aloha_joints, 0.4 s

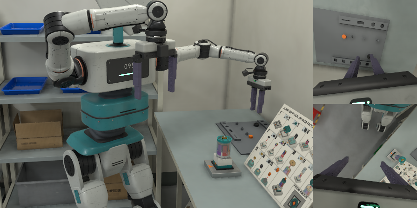R joints 133 22 -104 84 -51 98 -120, 430 -93 1166, 0 0 -100, 0 100 0, 128. L joints 83 101 -89 73 93 -85 48, 263 705 893, 0 -1 -100, -97 23 0, 40. Torso joints 348. Base. Camera 1350 -830 1514, -74 60 -31, 62 78 1
[1.456, 1.771, -1.562, 1.282, 1.631, -1.481, 0.842, 0.31, 2.319, 0.387, -1.809, 1.467, -0.896, 1.713, -2.096, 1.00, 0.348, 0.000, 0.000, 0.000]

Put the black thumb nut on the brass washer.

[1.381, 1.704, -1.707, 1.088, 1.745, -1.296, 0.650, 0.31, 2.319, 0.387, -1.809, 1.467, -0.895, 1.713, -2.097, 1.00, 0.348, 0.000, 0.000, 0.000]
